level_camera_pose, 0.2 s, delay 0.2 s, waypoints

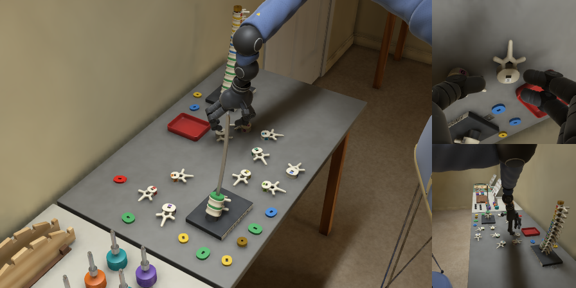R 41 1126 1517, -21 96 17, -94 -15 -32, 50, tips 0 -37 161, 15 36 162, -15 36 162. Base. Camera 1183, 0 62 78, 100 0 0
R510782629479596517406485468050t500500500i500500500m500500500 B500500500

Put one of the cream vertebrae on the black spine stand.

R511781630479596517406485468051t500499500i500500501m500500501 B499500500
